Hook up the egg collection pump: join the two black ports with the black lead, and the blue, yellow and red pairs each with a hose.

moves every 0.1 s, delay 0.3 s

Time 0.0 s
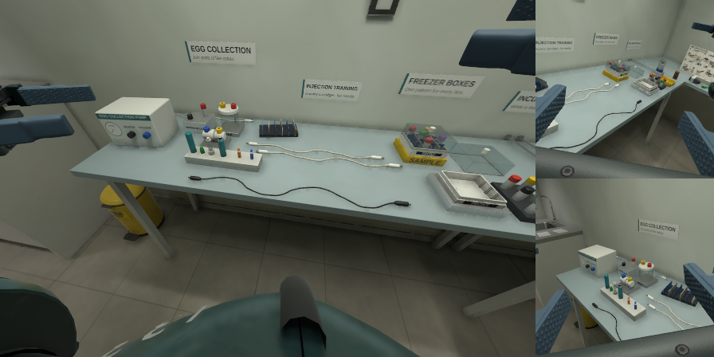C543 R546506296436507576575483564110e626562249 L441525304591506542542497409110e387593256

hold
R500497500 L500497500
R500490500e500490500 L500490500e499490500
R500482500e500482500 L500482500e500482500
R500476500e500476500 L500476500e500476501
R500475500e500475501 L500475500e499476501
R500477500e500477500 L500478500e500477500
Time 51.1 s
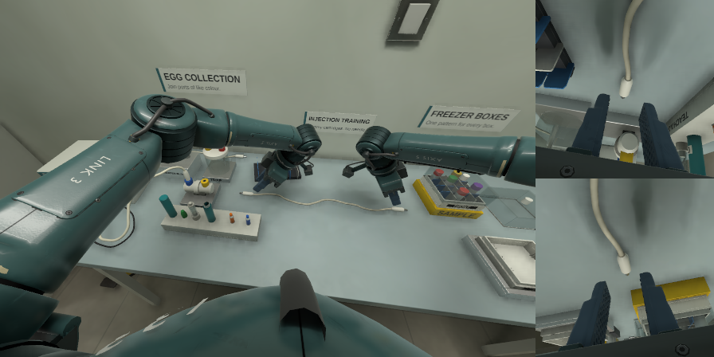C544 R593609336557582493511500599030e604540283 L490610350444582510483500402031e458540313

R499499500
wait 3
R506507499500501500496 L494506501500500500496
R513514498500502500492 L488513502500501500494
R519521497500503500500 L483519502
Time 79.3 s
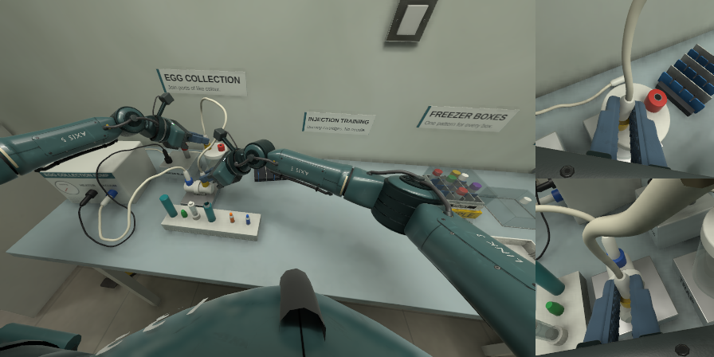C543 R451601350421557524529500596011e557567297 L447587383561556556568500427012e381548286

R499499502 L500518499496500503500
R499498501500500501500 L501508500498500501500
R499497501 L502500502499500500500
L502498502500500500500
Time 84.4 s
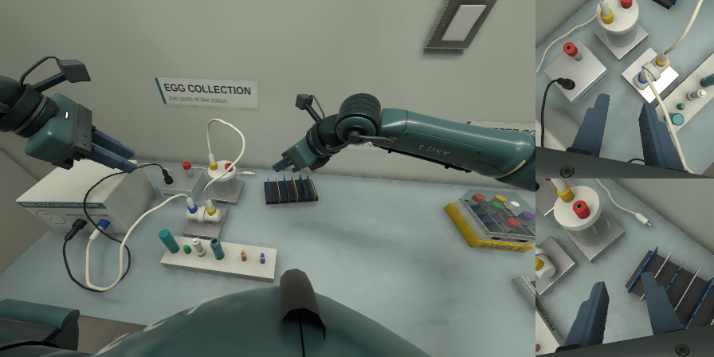C544 R508580339451576542566500575033e602545284 L431561320537586536547516413031e365540247

R492511515
R486518524
R483522531
R481525534
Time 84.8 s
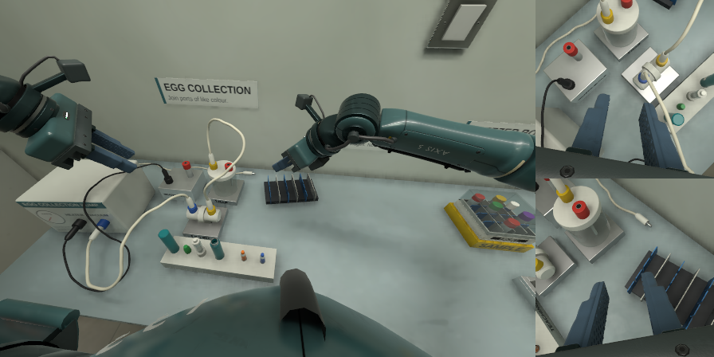C544 R507582341451576542566500575033e600546286 L431561320537586536547516413031e365540247

R481526535
R480525536500501500500
R481525535
R482525530
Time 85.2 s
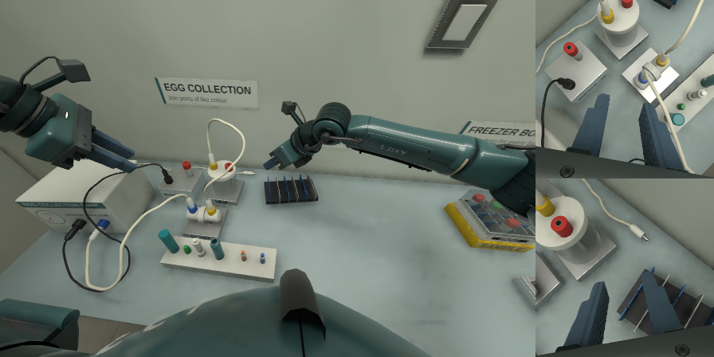C544 R500591354451577542565500576033e589551292 L431561320537586536547516413031e365540247

R484526524
R486523518
R489520512
R493513506
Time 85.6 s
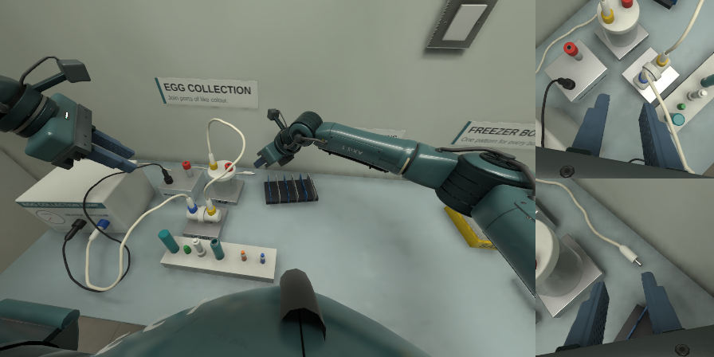C544 R492602367452577542566500575033e575556296 L431561320537586536547516413031e365540247

R497507503
hold
hold
hold
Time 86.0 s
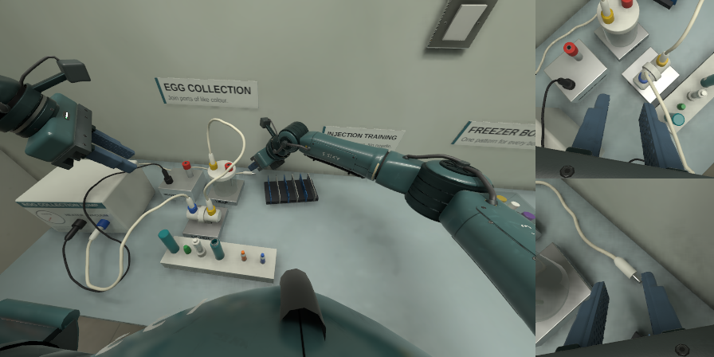C544 R488609371452577542566500575033e569560297 L431561320537586536547516413031e365540247

R496505503
R491510506500500500497
R485516509
R484518511500500501500
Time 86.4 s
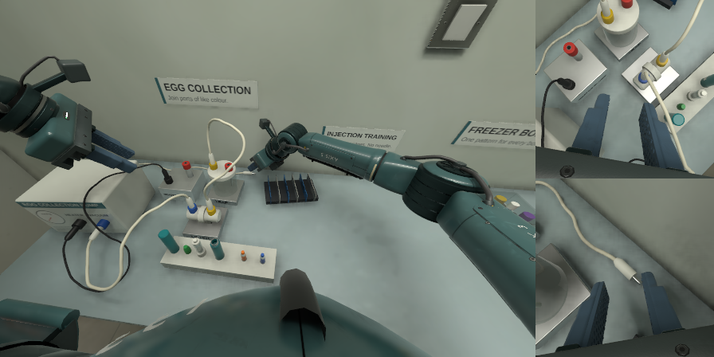C544 R488609372452577543566500575033e568560297 L431561320537586536547516413031e365540247

R486518509
R491516506
R495514504
R498513503
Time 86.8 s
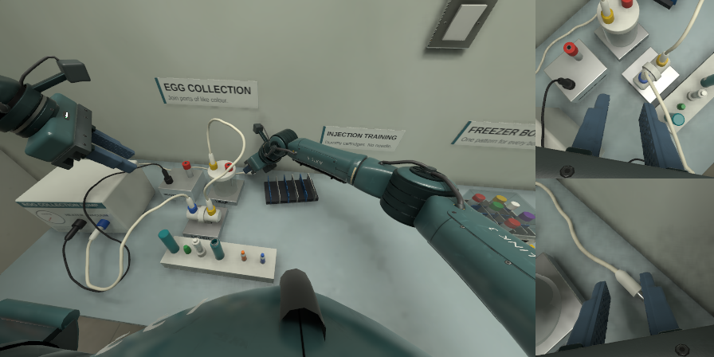C544 R482616376451576542566500575030e558563297 L431561320537586536547516413031e365540247

R499511501
R499507501
R499505500499500500469
hold
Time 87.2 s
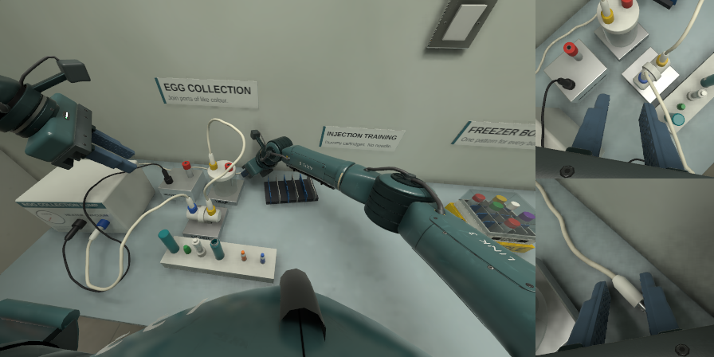C544 R480622377451576543566500575030e553566296 L431561320537586536547516413031e365540247

R499504499499500500500
hold
hold
R498504498
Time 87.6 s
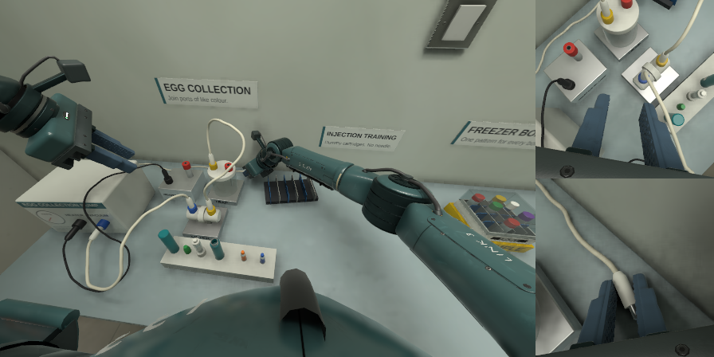C544 R481622378451576543566500575014e553566296 L431561320537586536547516413031e365540247

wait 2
R499500497
R500495496500500499500
R503484497502499498500
R507472498504498497500
R511463497507496494500
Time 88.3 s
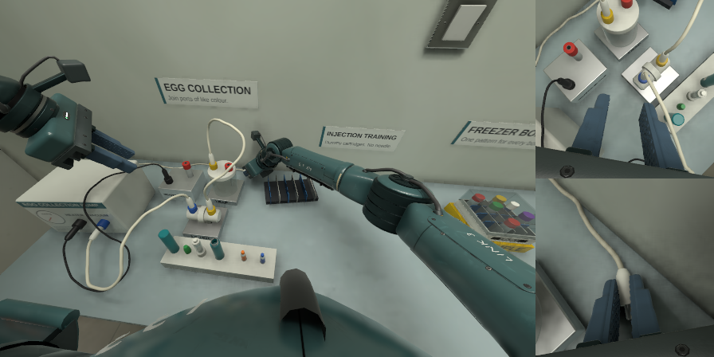C544 R481622377451576543566500575011e554566296 L431561320537586536547516413031e365540247

R513456496511494492500
R514449496513492491500
R515446496514491490500
R516445496515491490500
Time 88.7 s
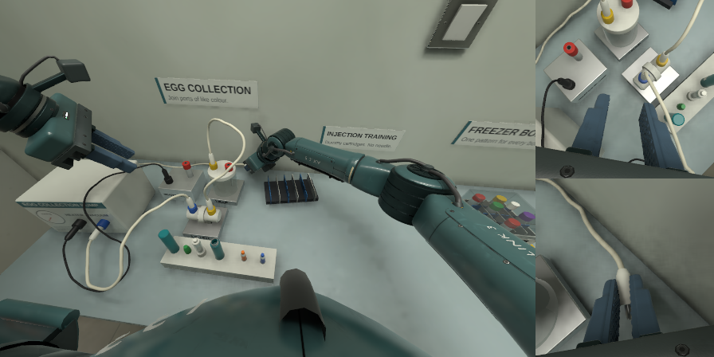C544 R484609376455576547563490577011e564557298 L431561320537586536547516413031e365540247

R516445496515491491500
R516447497514491492500e523469495 Le500500500
R517448498513491493500
R518450498512492494500
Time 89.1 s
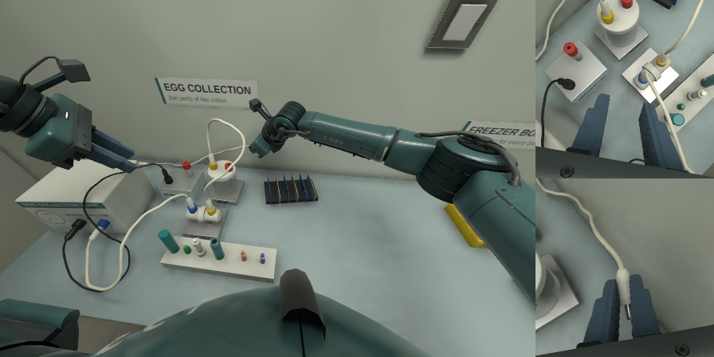C544 R490587374459571557550465580011e575545298 L431561320537586536547516413031e365540247

R519450498512492495500
R519450497512492496500
R518450497513492496500
R518450498513492496500
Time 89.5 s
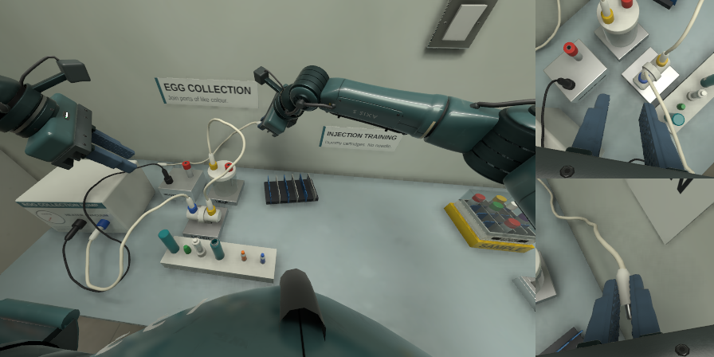C544 R497568374458565564537448577011e581536295 L431561320537586536547516413031e365540247

R518451498512492496500
R518452498511492496500e515482488
R517453498511493496500
R515458498509495497500
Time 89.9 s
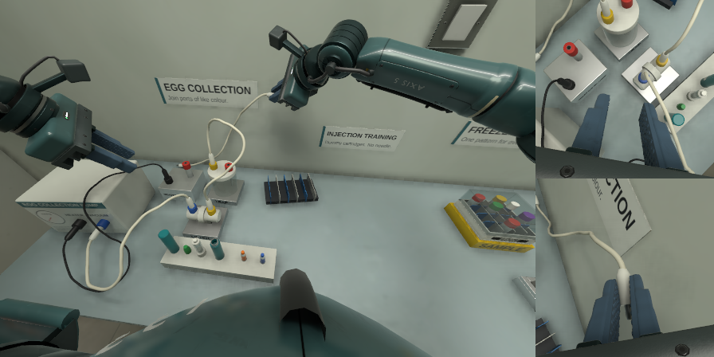C544 R504547372454556569525433570011e590529291 L431561320537586536547516413031e365540247

R513464499507496498500
R511469499505497499500
R510471499504498499500
R509472499503498500500
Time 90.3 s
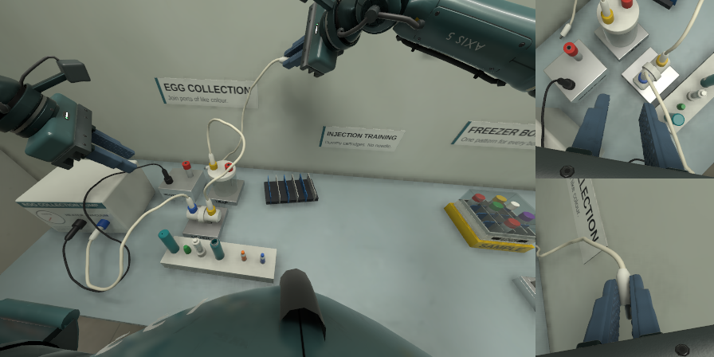C544 R512526371450547572513422560011e596521286 L431561320537586536547516413031e365540247

R508473500503498500500
R508473500503498500500
R508473499503498499500
R509472499503498499500
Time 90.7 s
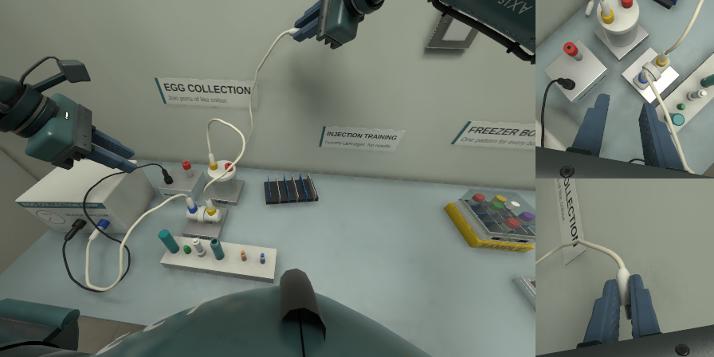C544 R516514371447544573511418556011e597518284 L431561320537586536547516413031e365540247

R509473499503498499500
R508474500503498500500
R508476500503499500500
R506481499503499500500
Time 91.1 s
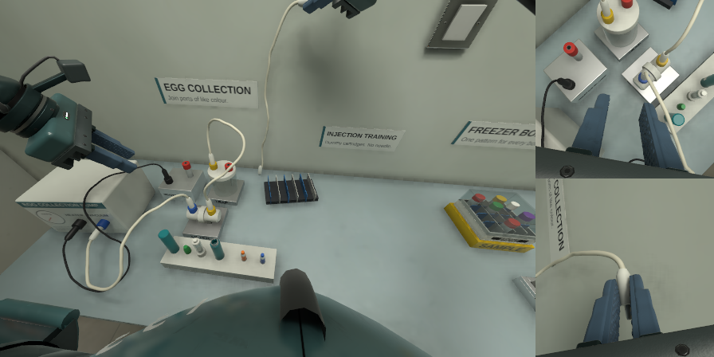C544 R520502371446541573508416553011e596515283 L431561320537586536547516413031e365540247

R504488499
R502494500
hold
hold
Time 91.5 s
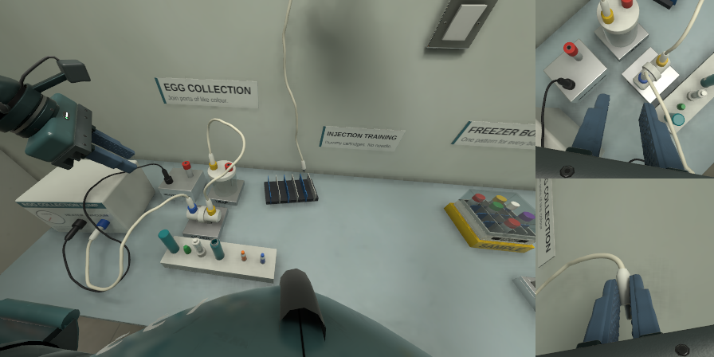C544 R523493370445538574506414550011e595513282 L431561320537586536547516413031e365540247

hold
hold
hold
hold
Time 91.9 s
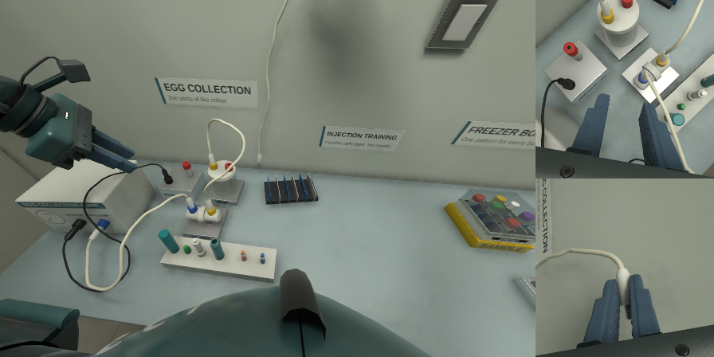C544 R523492370444538574507414550011e595512282 L431561320537586536547516413031e365540247

hold
hold
hold
hold
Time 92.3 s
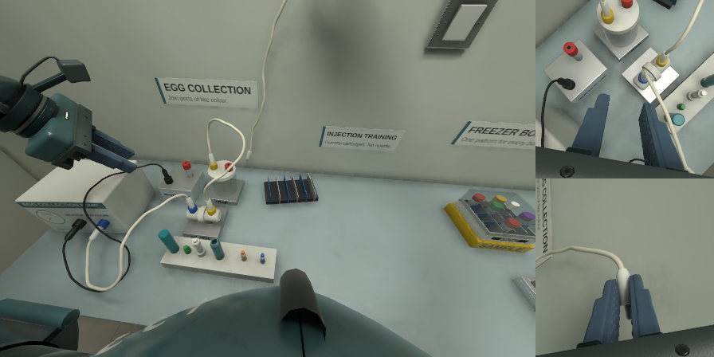C544 R523492370445538574507414550011e595513282 L431561320537586536547516413031e365540247

hold
hold
hold
hold
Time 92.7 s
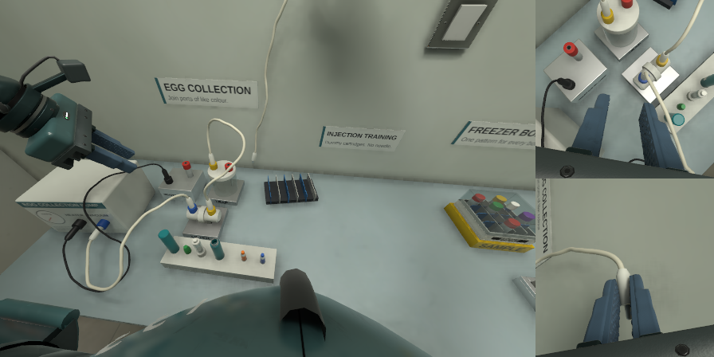C544 R523492370445538574507414550011e595513282 L431561320537586536547516413031e365540247

hold
hold
hold
hold
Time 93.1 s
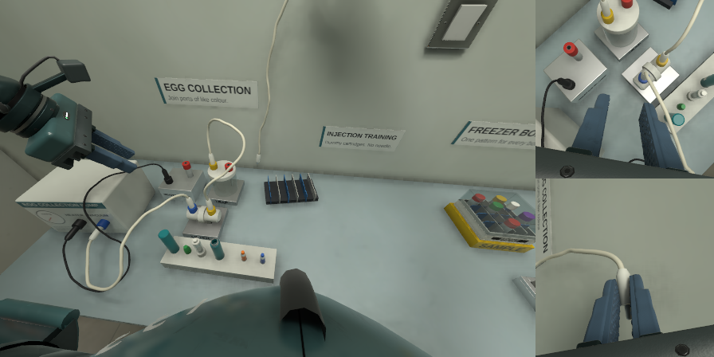C544 R523492370445538574507414550011e595513282 L431561320537586536547516413031e365540247

hold
hold
hold
hold
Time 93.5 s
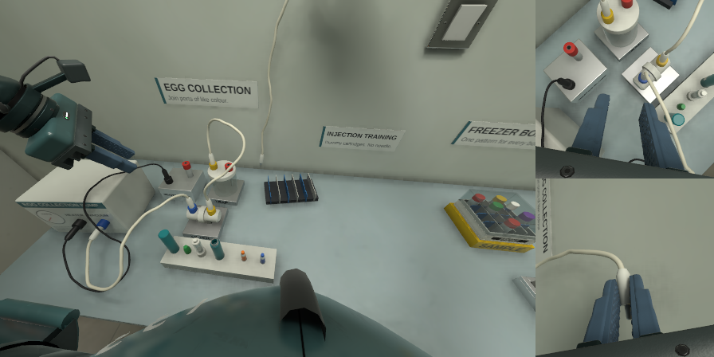C544 R523492370445538574507414550011e595513282 L431561320537586536547516413031e365540247

hold
hold
hold
hold
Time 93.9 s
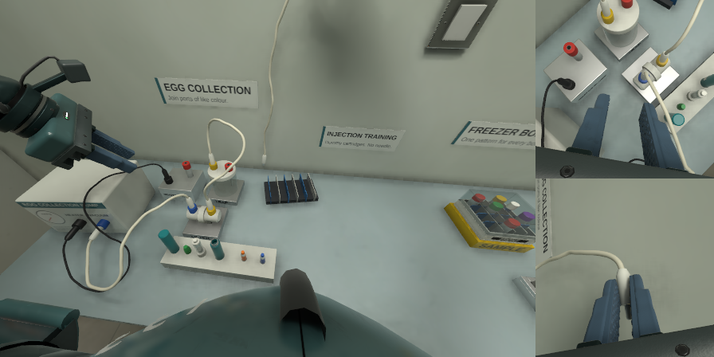C544 R523492370445538574507414550011e595513282 L431561320537586536547516413031e365540247

hold
hold
hold
hold
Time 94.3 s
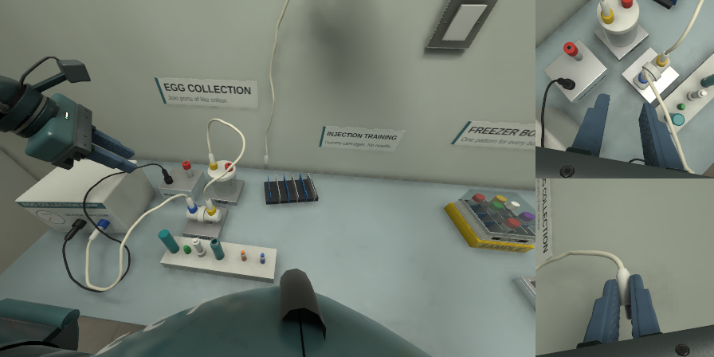C544 R523492370445538574507414550011e595513282 L431561320537586536547516413031e365540247

hold
hold
hold
hold
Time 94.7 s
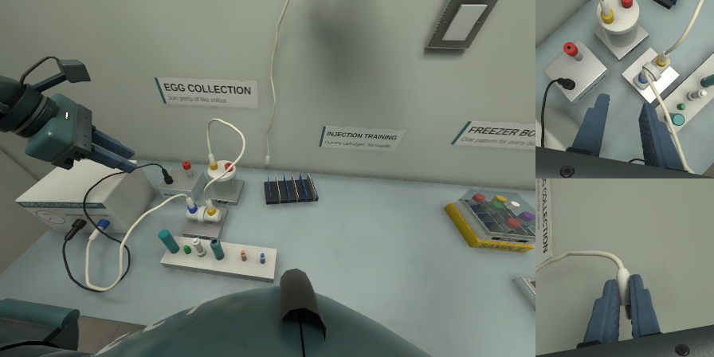C544 R523492370445538574507414550011e595513282 L431561320537586536547516413031e365540247

hold
hold
hold
hold
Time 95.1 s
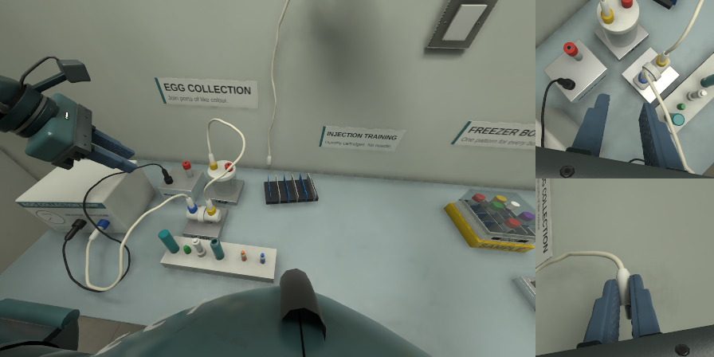C544 R523492370445538574507414550011e595513282 L431561320537586536547516413031e365540247

hold
hold
hold
hold
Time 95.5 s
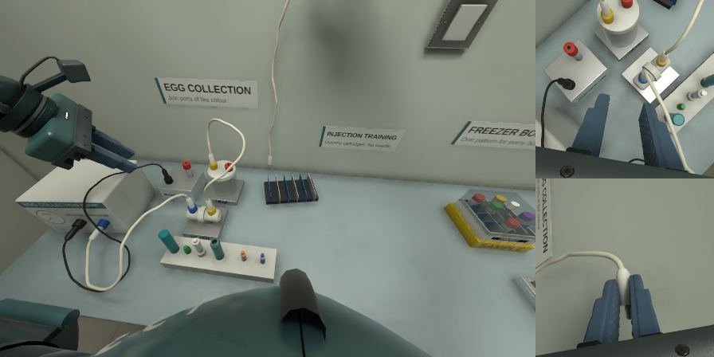C544 R523492370445538574507414550011e595513282 L431561320537586536547516413031e365540247

hold
hold
hold
hold
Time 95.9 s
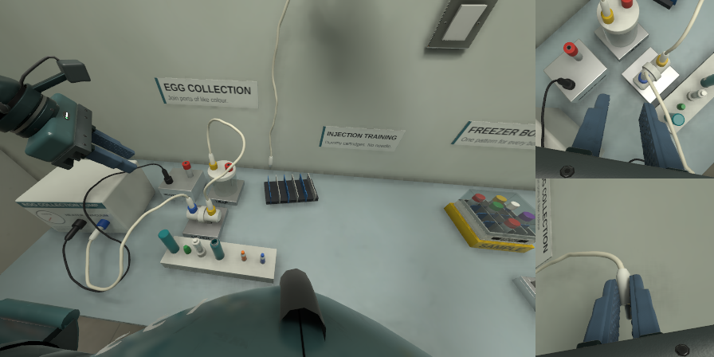C544 R523492370445538574507414550011e595513282 L431561320537586536547516413031e365540247

hold
hold
hold
hold
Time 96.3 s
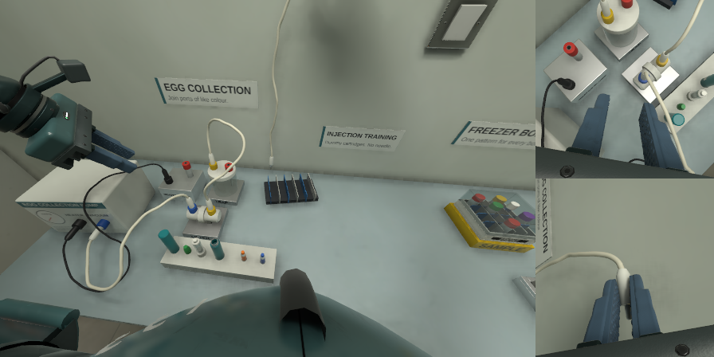C544 R523492370445538574507414550011e595513282 L431561320537586536547516413031e365540247

hold
R500495499
R501489498
R503481496
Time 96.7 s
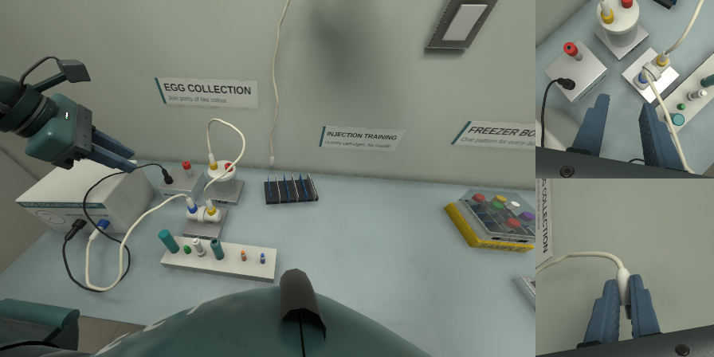C544 R523492370445538574507414550011e595513282 L431561320537586536547516413031e365540247

R503478493
R503482485500501500500
R502489476499503500500
R502495468499504500500
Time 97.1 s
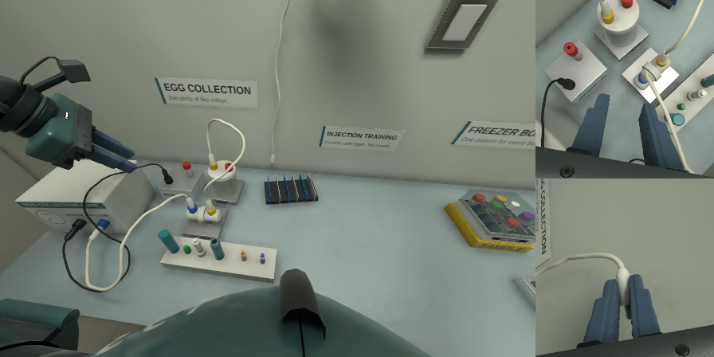C544 R524487369444538574507414550011e594509282 L431561320537586536547516413031e365540247

R500498463498504500500e517491481
R500500462498503500500
R500500462497503500500
R500501462497504500500
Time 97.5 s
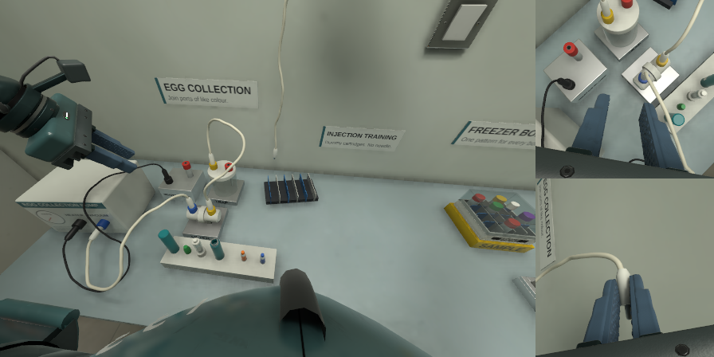C544 R524483359448539576509414550011e599506276 L431561320537586536547516413031e365540247

R500501462498504500500
R500500462498504500500
R501500463498504500500
R500501463498504500500
